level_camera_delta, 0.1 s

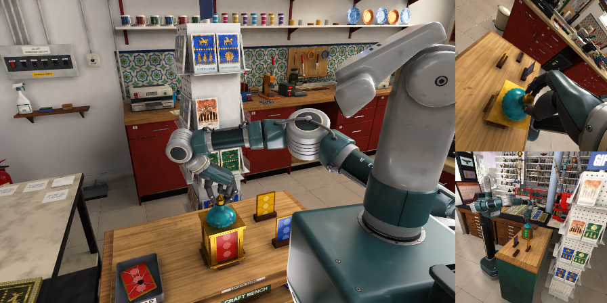R -30 455 685, 0 100 0, 97 0 24, 20, tips 16 27 124, 24 62 125, 6 62 125, -10 43 56, -22 42 51. Base. Camera 1482, -1 40 92, 100 2 0

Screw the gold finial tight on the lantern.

R500500500500490500487t500499500i500501500m500501500r500500500l501499501 B500500500
